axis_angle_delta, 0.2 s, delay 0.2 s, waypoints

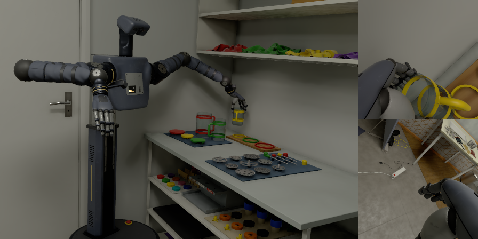R 399 -440 240, 0 0 -100, 87 -50 0, 96, tips 15 -12 123, 21 106 124, 4 106 125, -13 107 122, -28 104 102. L 310 802 177, 0 0 -100, -58 -82 0, 67, tips 15 -9 125, 21 -91 125, 4 -92 125, -12 -87 122, -28 -89 109. Base. Camera 1470 -1411 565, -59 79 -19, 80 60 5

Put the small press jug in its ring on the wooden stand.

right position: 0.0 0.0 0.0; rotation: -0.92 -0.36 -0.14 0.1
left position: 2.5 -0.9 -2.1; rotation: -0.01 0.00 -1.00 29.0; gripper: 5.3; thumb: 0.1 -1.9 -0.2; index: 0.0 1.2 0.0; middle: 0.0 0.6 -0.1; ring: 0.0 0.0 0.0; little: 0.0 0.0 0.0
base: 0.0 0.0 0.0
